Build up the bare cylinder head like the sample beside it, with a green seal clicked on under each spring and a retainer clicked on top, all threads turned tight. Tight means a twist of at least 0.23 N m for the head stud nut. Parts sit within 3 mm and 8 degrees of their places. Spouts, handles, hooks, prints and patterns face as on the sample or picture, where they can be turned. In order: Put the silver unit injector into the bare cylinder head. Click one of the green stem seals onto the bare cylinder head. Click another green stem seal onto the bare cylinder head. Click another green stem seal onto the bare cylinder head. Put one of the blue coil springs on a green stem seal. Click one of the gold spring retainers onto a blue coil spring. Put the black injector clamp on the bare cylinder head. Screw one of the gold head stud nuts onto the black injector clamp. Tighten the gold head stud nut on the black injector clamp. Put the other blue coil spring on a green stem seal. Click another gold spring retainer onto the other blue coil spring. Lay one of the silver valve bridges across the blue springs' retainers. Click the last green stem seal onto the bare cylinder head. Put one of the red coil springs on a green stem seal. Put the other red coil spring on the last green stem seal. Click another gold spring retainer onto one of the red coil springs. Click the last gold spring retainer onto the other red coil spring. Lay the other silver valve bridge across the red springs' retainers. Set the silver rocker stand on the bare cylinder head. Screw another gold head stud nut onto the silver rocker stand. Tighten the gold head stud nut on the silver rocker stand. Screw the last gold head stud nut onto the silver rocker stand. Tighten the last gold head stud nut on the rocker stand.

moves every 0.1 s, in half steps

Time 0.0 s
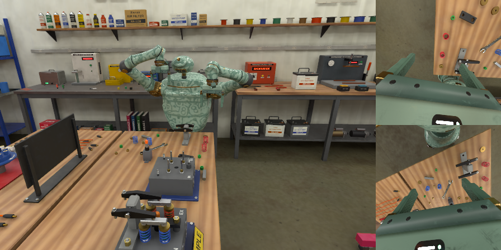C521 R450576644499600500597501475110e386546668 L533598582500600500403500525110e591565619

L501498502
R499492503 L501492502e500484507
R501476506e504478510 L500476504e499460517
R502460508498500501500e505462516 L500458504498500501500e496438524
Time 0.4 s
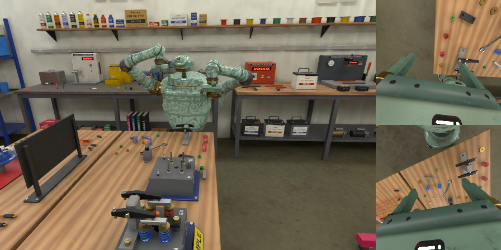C521 R450573644499600500597501475110e386544669 L533594582500600500403500525110e591561620

R501450506e507452519 L500446504e494432525
R501450502e507452519 L501448502e491434520
R499456498e505456516 L500458500e491444515
R500468496e502462511 L499470498e493452511
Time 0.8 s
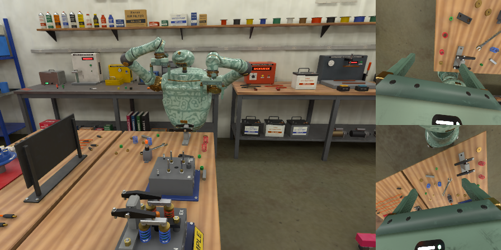C521 R450563645499600500597501475110e388534673 L533584582500600499403500525110e589547625

R500482496502500499500e499474505 L500484496e494466506
hold
hold
R499500498 L500500500
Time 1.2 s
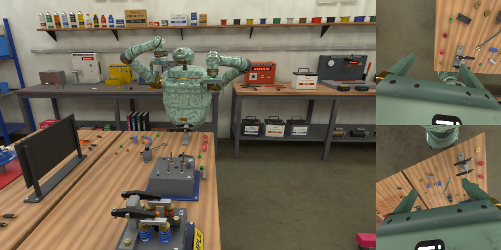C521 R450562644499600501597501475110e388531673 L533584581500600500403500525110e588543625

hold
hold
B499501500
B497505498
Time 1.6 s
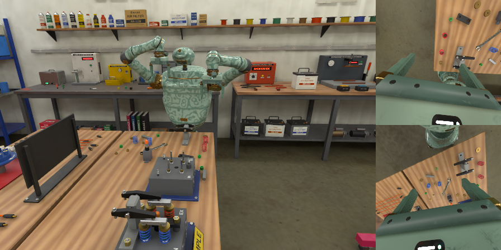C521 R450562644499600501597501475110e388531673 L533584582500600499403500525110e589543626

B495510496
B493515495
B490520494
B488524492
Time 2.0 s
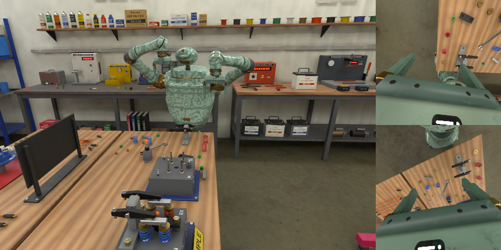C521 R456562646499600501596501473110e394531676 L539584583500600499404500526110e594543626

B486528491
B484532490
B482536488
B480539487
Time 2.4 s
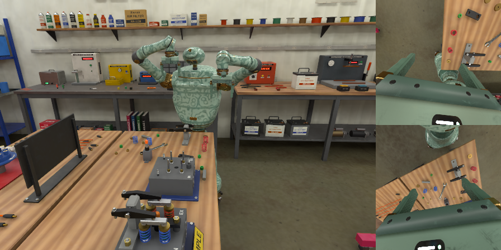C521 R469562651499600501596501470110e407531682 L549583585500600499404500529110e605543626

B479542486
B478544485
B478546485
B477548485
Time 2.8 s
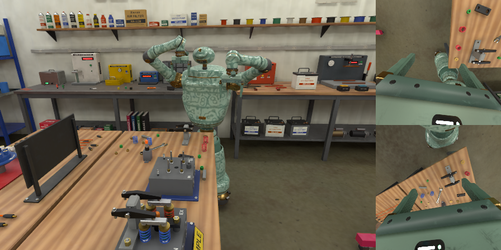C521 R484562656499600501594501467110e425531690 L562583587500600499406500533110e621543626

B476548484
B476548484
B476548484
B477548485
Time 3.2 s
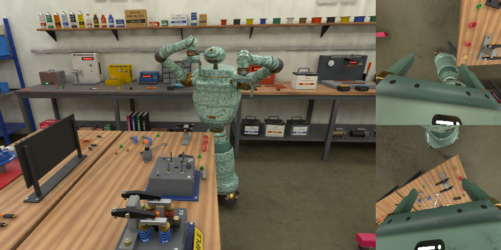C521 R506562662499600501593501462110e446531698 L580583588500600499407500538110e639543624

B477546485
B478544486
B479542486
B480540487
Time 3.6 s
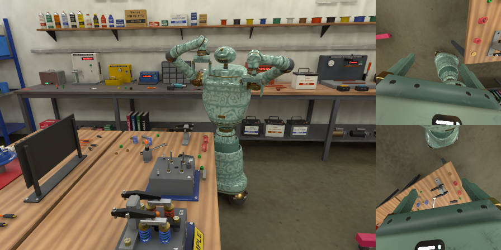C521 R524562666499600501591501458110e466531704 L595583589499600499409500542110e655543623

B482536488
B484532489
B486529490
B487525492
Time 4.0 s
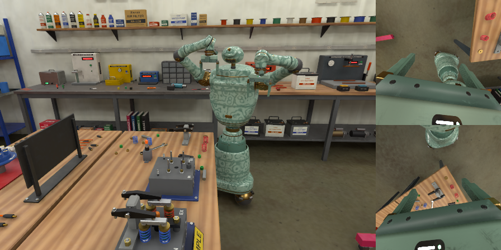C521 R535562668499600501590501456110e481531709 L604583589499600499410500544110e667543621

B489521493
B492516495
B495511496
B497506498
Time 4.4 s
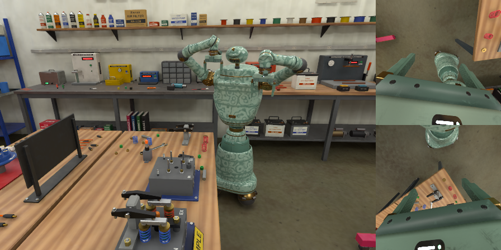C521 R543562669499600501589501454110e488531711 L610583589499600499411500546110e674543620

hold
B501502500
B504504499
B506506498
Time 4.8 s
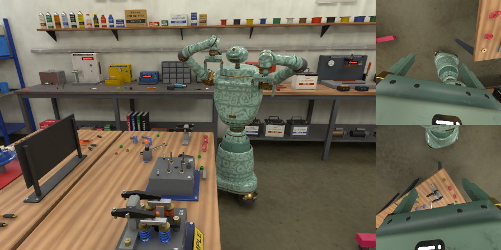C521 R543562668499600501589501454110e489531710 L610583589499600499411500546110e674543619

B507508497
B509510497
B511512496
B513514495
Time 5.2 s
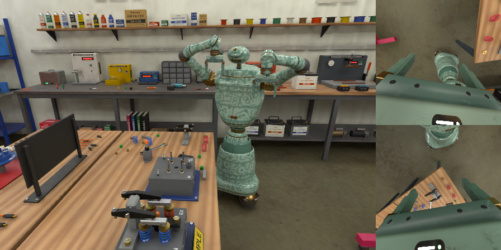C521 R545562663499600501588501453110e491531706 L611583582499600499412500547110e675543613

B514516494
B516518494
B518520494
B520522493
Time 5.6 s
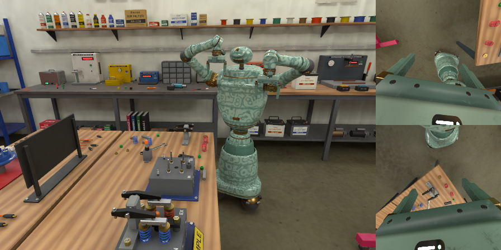C521 R547562654499600501587501452110e494531699 L612583573499600499413500548110e677543603

B521523492
B522524492
B523525492
B524527491
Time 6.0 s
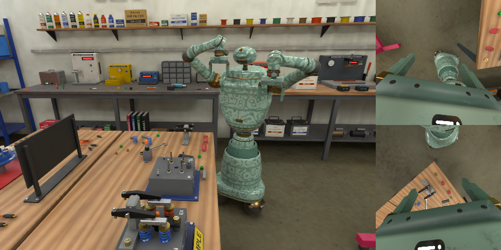C521 R550562644499600501586501450110e498531689 L613583561499600499414500550110e678543588

B526528490
B527529490
B527530490
B527531490
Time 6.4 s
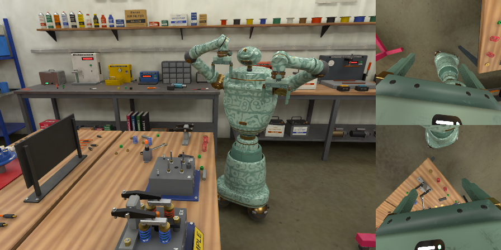C521 R553562630500600501585501447110e503531677 L614583546499600500415500553110e680543571

B528531490
B529531490
B529532489
B529532489
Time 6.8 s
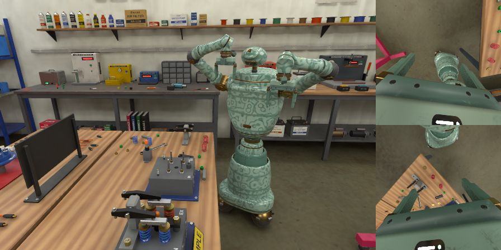C521 R556562613500600501583501444110e507531663 L614584527499600500417500556110e681543552

B529532489
B529532490
B529531490
B528531490
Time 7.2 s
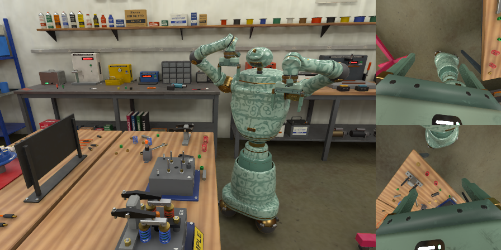C521 R559562598499600501581501442110e511531649 L615584510499600500419500558110e682543533

B527530490
B527530490
B526528490
B525528491
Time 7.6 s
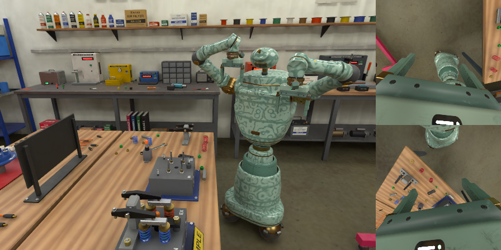C521 R561562584500600501580501440110e515531636 L614584494499600500420500560110e682543515

B524526491
B523525491
B522524492
B521523493
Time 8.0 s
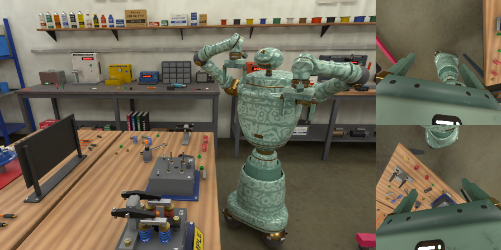C521 R562562572500600501578501438110e518531625 L613583481499600500422500562110e682543500

B519521493
B517519494
B515517494
B514515495
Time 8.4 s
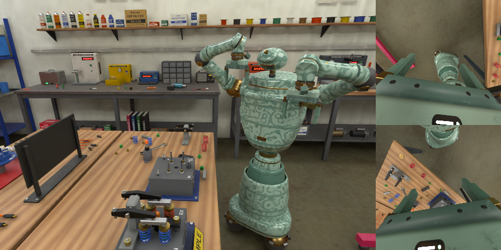C521 R563562563500600501577501436110e519531617 L612583471499600500423500564110e681543488

B513514495
B511512496
B509510497
B506507498
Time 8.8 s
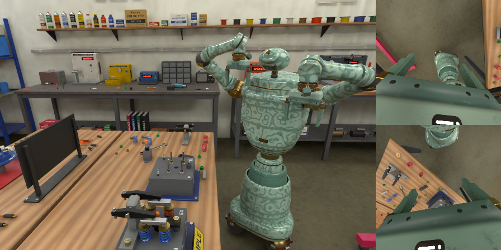C521 R564562557500600501576501435110e520531611 L612584465499600500424500564110e681543481

B504505498
B503503499
hold
hold
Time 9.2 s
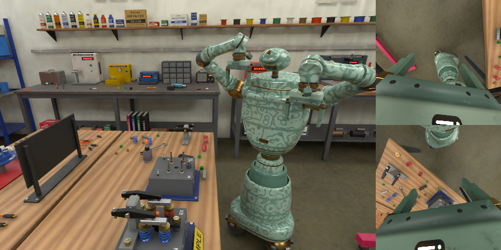C521 R564562556500600501576501435110e521531609 L611584463499600500424500565110e681543479

hold
hold
hold
B503499500
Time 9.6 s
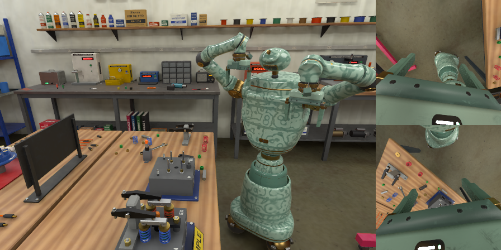C521 R564562556500600501576501435110e521531609 L612583463499600500424500565110e681543479

B506498500
B508497500
B510497500
B512496500
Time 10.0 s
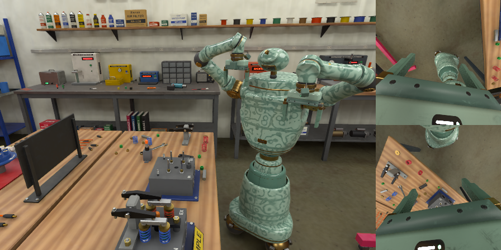C521 R560562554500600501576501435110e518531608 L608583462499600500424500565110e678543477

B515495500
B517495501
B519494501
B520493500
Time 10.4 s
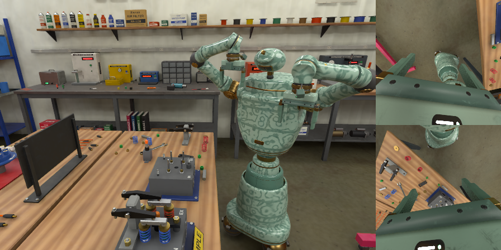C521 R554562550500600501576501435110e512531604 L602584457499600500424500565110e672543473

B522492500
B524492500
B525492501
B526492501
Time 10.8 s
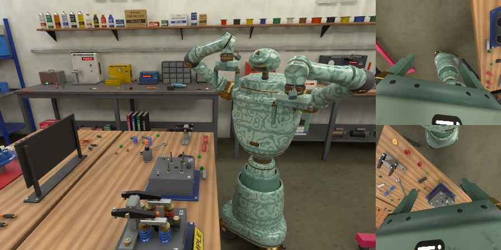C521 R546562545500600501576501435110e503531598 L594583453499600500424500565110e663543468

B527492500
B527491500
B528491500
B528491501
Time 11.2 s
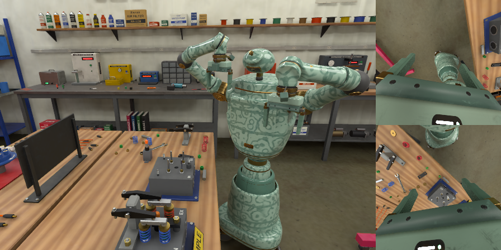C521 R535562538500600501576501435110e493531592 L583583445499600500424500564110e653543462

B528491501
B527491501
B527491500
B526491500
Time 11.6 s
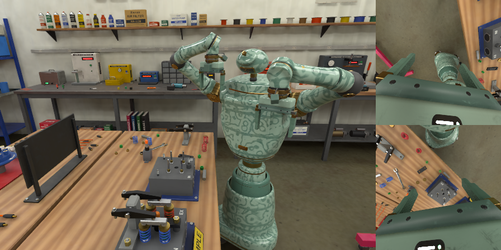C521 R525562532500600501577501436110e483531585 L573583439499600500423500564110e643543455

B525492500
B523492500
B522493500
B520493501
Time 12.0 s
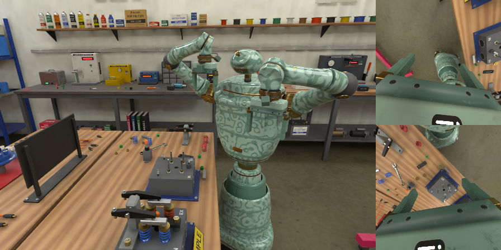C521 R517562527500600501577501436110e474531580 L565583434499600500423500564110e634543450

B518494501
B517494500
B515495500
B512496500
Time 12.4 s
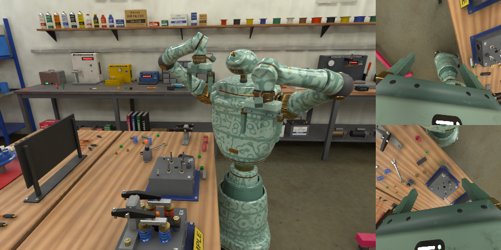C521 R510562522500600501577501436110e467531576 L558584430499600500423500564110e628543446

B510497500
B508498500
B505498500
hold
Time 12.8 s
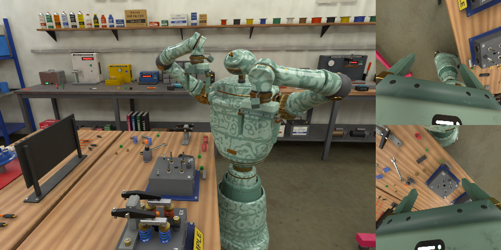C521 R507562521500600501577501436110e464531574 L556584428499600500423500564110e625543444

hold
hold
hold
hold
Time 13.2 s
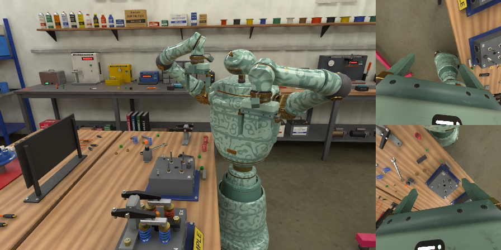C521 R508562521500600501577501436110e464531574 L556583428499600500423500564110e625543444

hold
hold
R474514511500502500500 L519520505500498500500
R447530521500508500489 L537544508500496500500
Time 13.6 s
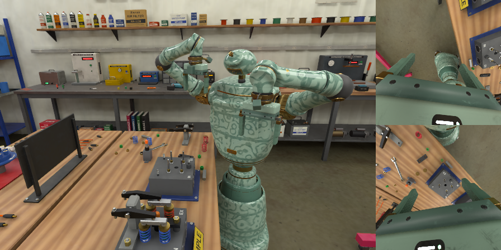C521 R504564522500600501576501435110e463532575 L559586429499600500423500563110e626544444

R429546529500518500500 L556568511500492500500
R422556534500526500485 L567578513500492500500
R419562533500532500500 L575584515500492500500
R421564532500534500491 L577584519500490500500
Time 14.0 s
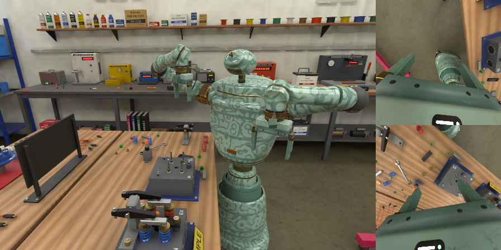C521 R488576529501600501562500422081e455542588 L572603431499600499419500559110e641555443

R421566532501534502500 L577584523502490499500
R421566532501534502491 L578582525502490499500
R423568531501534502500 L578580525502490499500
R423568531498532501491 L580580528502492499500
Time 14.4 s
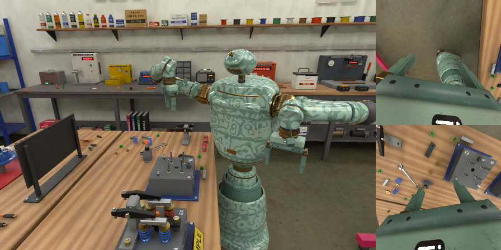C521 R472590535501600501541501409063e450553600 L588620436499600500415499553110e658568448

R424570530498532501500 L582576530499492498500
R424570530501534502491 L583576532499490498500
R426572529501534502500 L581574533502490499500
R425574527499532503490 L582572534502490499500
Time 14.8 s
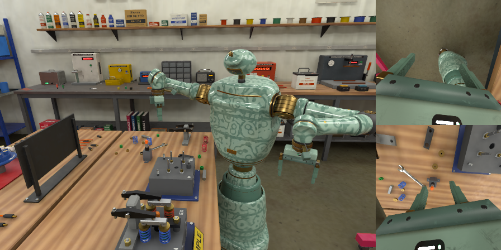C521 R458604541501600501522500402054e449564611 L603635442499600500412499548110e673583460

R428576528498532501500 L582572539499492498500e561568592
R431576528500534500493 L583570540499492498500e554568603
R436580525501532502500 L581566540500490500500e546564613
R443578521499526503500 L577560537500490500500e535552615
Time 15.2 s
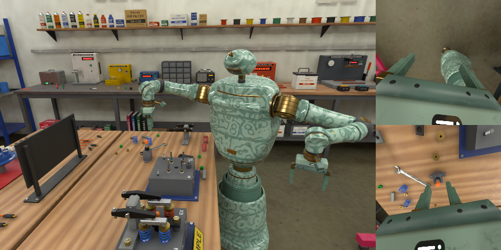C521 R442622547501600501496501400037e450572619 L622651451499600500409499541110e685597481

R456564515499516503500 L561550531e522542597
R471546511 L544534522501496497500e510530566
R485530502 L523518511e504516533
R493518500 Le502506511
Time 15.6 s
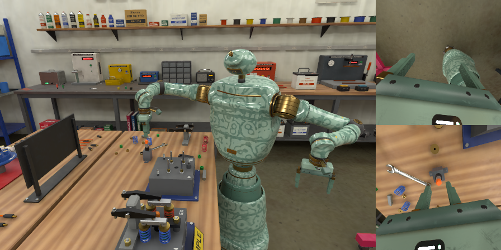C521 R437632549500600500492500400037e451576621 L630658455500600500408500539110e689604497

R497508499
R500504500
hold
hold
hold
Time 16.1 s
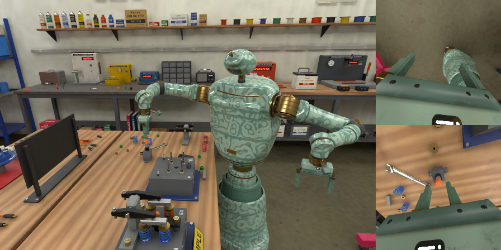C521 R437633549500600500492500400037e451576621 L630657455500600500408500539110e689604497

R499518503499500498496
R498536504499500498491
R497550502
R497552502
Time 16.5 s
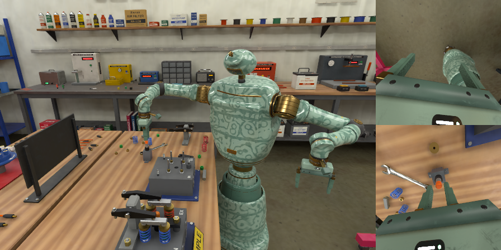C521 R436639550501600500492500400028e451578621 L630657455500600500408500539110e689604496

R497544502
R498532501
R500516500
R500504500500500500497
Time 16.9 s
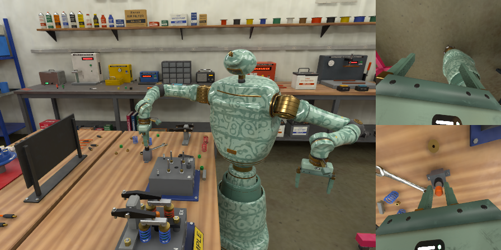C521 R436646550501600500492500400028e450579620 L630657455500600500408500539110e689604496

R501498502500500500497
R501498502500500500475
hold
hold
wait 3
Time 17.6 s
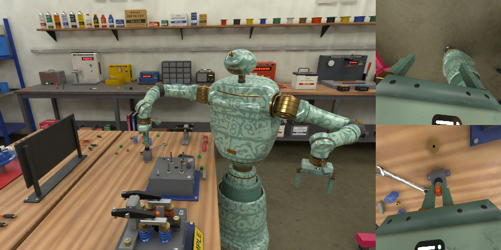C521 R436646550501600500492500400017e450579620 L630657455500600500408500539110e689604496

R500466500
R500430500
R502402499
R505392497
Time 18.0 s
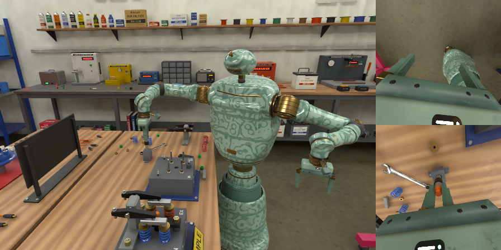C521 R436635550501600500492500400017e451577621 L630657455500600500408500539110e689604496

R515394479
R527402460e490460464
R542418442e488456446
R553434430e486456436
